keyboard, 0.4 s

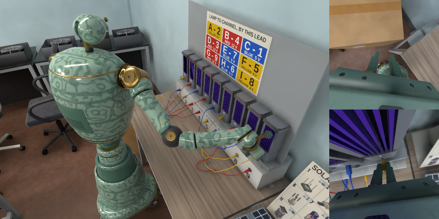R 380 801 627, 47 86 19, 38 0 -93, 11. L -479 825 1352, 18 93 33, 89 -1 -46, 28. Base. Camera 981, -4 63 78, 100 6 0

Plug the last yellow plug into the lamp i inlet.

R> d10 w4 x6
